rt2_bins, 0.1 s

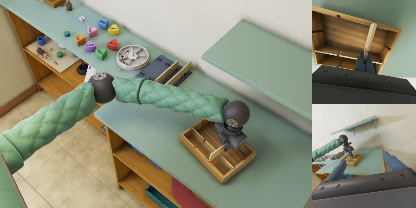R 417 -551 1080, 96 29 -7, 28 -96 -7, 110. L 767 -239 900, 0 1 -100, -23 -97 -1, 4. Base. Camera 96 -451 1979, 48 39 -78, 63 -78 0

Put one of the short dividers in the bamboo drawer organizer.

0 128 128 128 128 128 128 0 128 127 126 128 128 128 255 128 128 128
